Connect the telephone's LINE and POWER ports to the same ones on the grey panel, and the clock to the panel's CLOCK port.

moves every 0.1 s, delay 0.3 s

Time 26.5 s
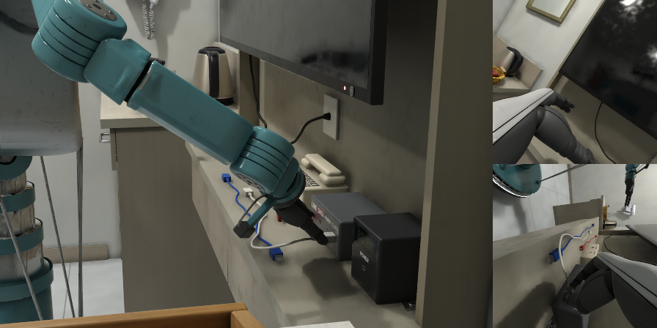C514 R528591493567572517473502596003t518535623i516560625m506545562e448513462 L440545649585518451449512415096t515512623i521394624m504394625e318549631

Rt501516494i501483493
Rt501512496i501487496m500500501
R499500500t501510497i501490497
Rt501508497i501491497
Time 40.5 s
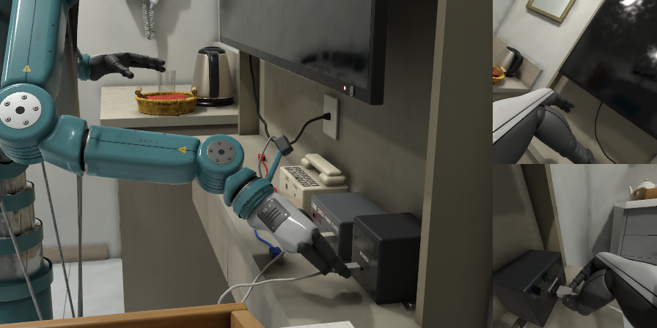C514 R532591462570570515520502402005t516532624i516559625m507545562e422546482 L439545649585518451449512415096t515512623i521394624m504394625e317549631

Rt502512497i502488496
R503500501t503514496i502486495
Rt503516495i502484494
Rt503517494i503482493
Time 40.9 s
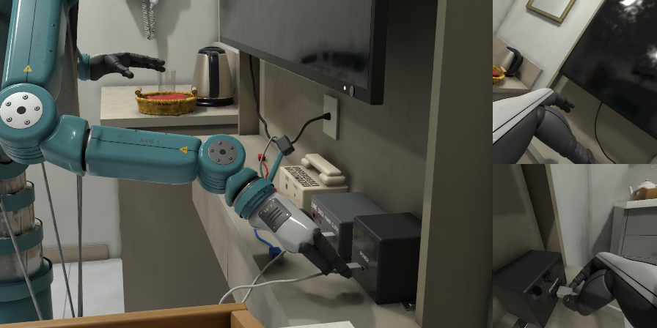C514 R533591462570570515520502402005t515532624i516559625m507545562e422546482 L439545649585518451449512415096t515512623i521394624m504394625e317549631

R503500501t504518494i504481493
hold
hold
R503499502500500499500
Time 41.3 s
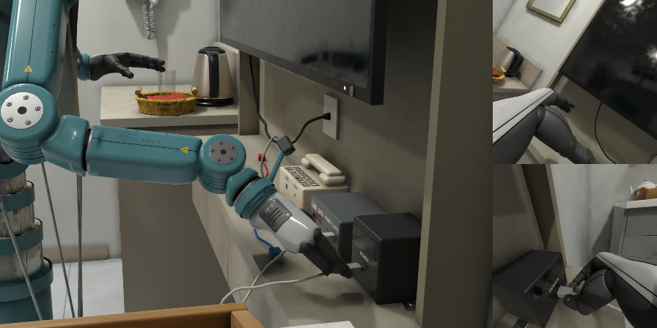C514 R533591462570570515520502402004t515533624i516559625m507545563e423546482 L439545649585518451449512415096t515512623i521394624m504394625e317549631

hold
Ri500480491
R503500502
Rt505517494
